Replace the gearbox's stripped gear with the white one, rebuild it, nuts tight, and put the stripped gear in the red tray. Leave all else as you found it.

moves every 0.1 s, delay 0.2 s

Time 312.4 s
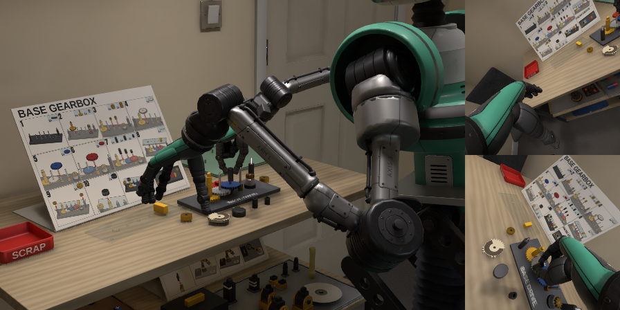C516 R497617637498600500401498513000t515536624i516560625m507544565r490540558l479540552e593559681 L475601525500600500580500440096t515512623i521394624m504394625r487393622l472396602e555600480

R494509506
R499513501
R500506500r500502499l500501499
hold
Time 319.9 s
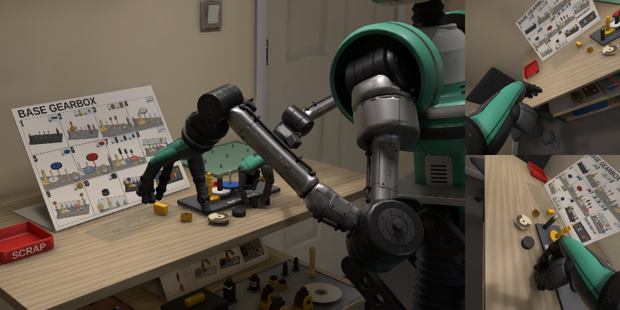C516 R513639631500600500400500500013t515527624i515567626m507543574r490540566l479539559e603571683 L475601525500600500580500440096t515512623i521394624m504394625r487393622l472396602e555600480

Rt500504500i500494500
hold
Rt500504500i501494500
Rt500503500i501494500
Rt500503500i501494500
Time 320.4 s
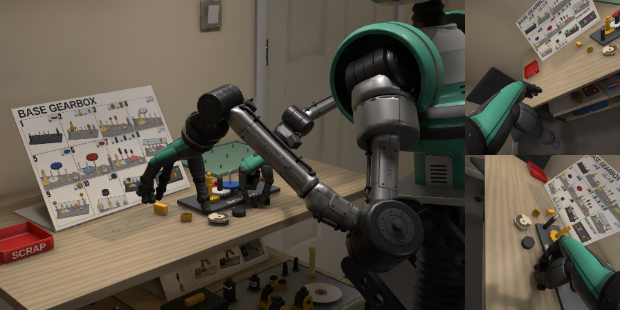C516 R514639631500600500400500500006t515531624i515561626m507543574r490540566l479539559e603571683 L475601525500600500580500440096t515512623i521394624m504394625r487393622l472396602e555600480

Rt500504500i501494499
Rt501504499i501495498
Rt501509497i501491496m500500498r500500498l500501498
Rt502513496i502488495m500500497r500500497l501500497
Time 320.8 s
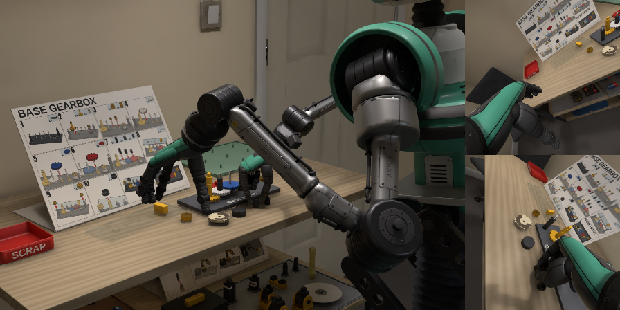C516 R513639631500600500400500500003t515532625i516557626m507543574r490540566l479539559e603571683 L475601525500600500580500440096t515512623i521394624m504394625r487393622l472396602e555600480

R500498500m500500497
R499489502501502500500i502488496m500500497r500500497l501500497e498492501
R496479504501505501500m500500497r500500497e497488502
R490473510500510501500m500500497l500500498
